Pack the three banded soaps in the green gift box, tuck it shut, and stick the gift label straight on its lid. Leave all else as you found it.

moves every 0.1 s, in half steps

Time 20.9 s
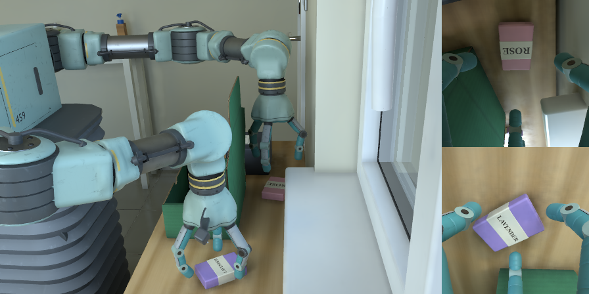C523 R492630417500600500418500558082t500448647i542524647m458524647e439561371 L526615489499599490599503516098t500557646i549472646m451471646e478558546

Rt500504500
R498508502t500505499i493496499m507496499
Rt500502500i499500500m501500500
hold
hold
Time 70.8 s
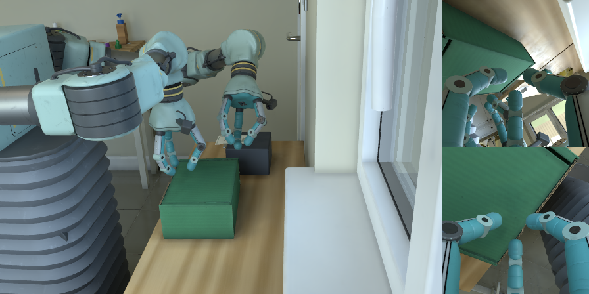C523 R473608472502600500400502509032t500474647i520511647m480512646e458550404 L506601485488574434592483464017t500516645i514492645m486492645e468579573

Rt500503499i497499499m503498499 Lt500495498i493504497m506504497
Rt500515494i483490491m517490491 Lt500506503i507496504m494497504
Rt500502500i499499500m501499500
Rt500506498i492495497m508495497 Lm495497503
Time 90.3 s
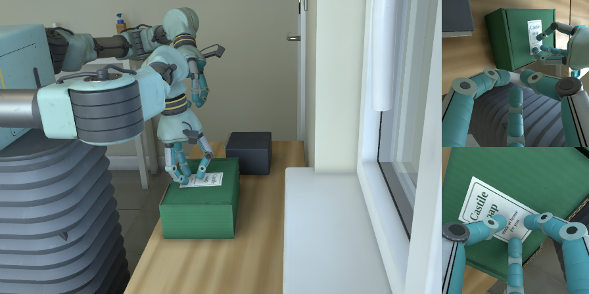C523 R479615474512599499401512509025t500479647i518510646m482510646e459553406 L480589524512571430529430435015t500515647i513492647m487493647e432569618

R495444482502498498500
R490432461506500498500i500499500m500499500
R482428423510500497500
R474430389516500499500
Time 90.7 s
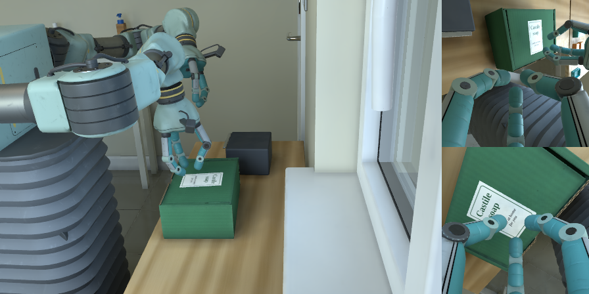C523 R478607470513599501401512509025t500479647i518511647m482511647e457548400 L480589525512571430529430435015t500515647i513492647m487493647e432569618

R470432363520500499500
R468434352522500499500
R465434348522500497500
R465434348522500497500
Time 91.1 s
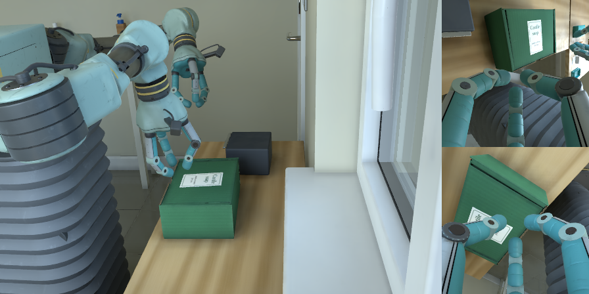C523 R474597450513598512401512510025t500479647i518510647m482511647e444546377 L480589524512571430529430435015t500515647i513492647m487493647e432569618

R465434348522500497500
R466438354522500499500
R474454389516500499500
R482472433510500499500
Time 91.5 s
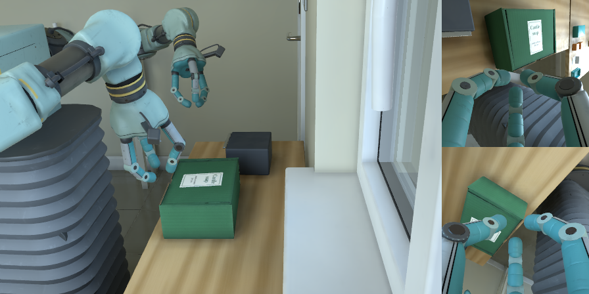C523 R470588428515596523401512512025t500479647i518510647m482511647e423546358 L480589524512571430529430435015t500515647i513492647m487493647e432569619

hold
hold
hold
hold
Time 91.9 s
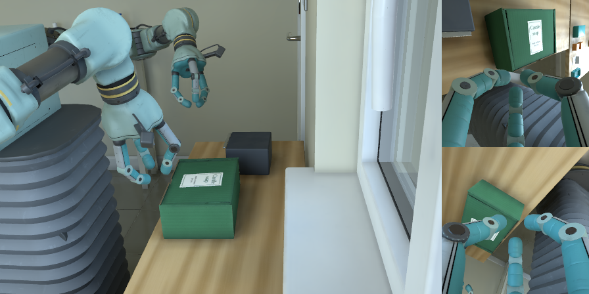C523 R469587425515596524401512512025t500479647i518510647m482511647e420546355 L481589524512571430529430435015t500515647i513492647m487493647e432569618

hold
hold
hold
hold
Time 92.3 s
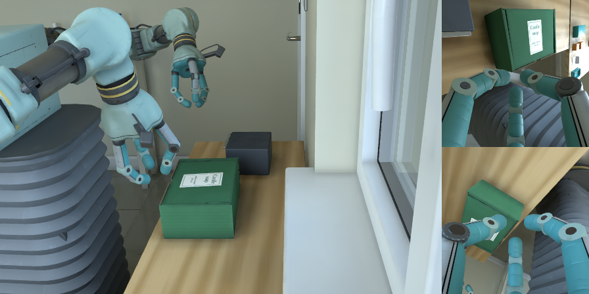C523 R469587425515596524401512512025t500479647i518510647m482511647e420546355 L480589524512571430529430435015t500515647i513492647m487493647e432569618

hold
hold
hold
hold
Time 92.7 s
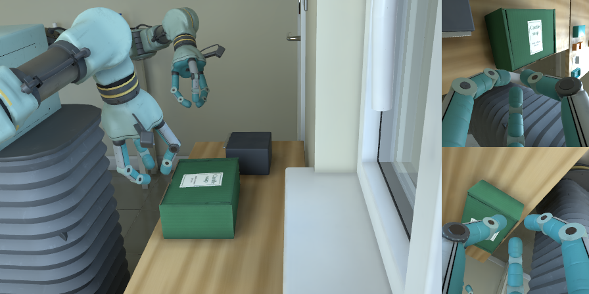C523 R469587425515596524401512512025t500479647i518510647m482511647e420546355 L480589524512571430529430435015t500515647i513492647m487493647e432569618

done
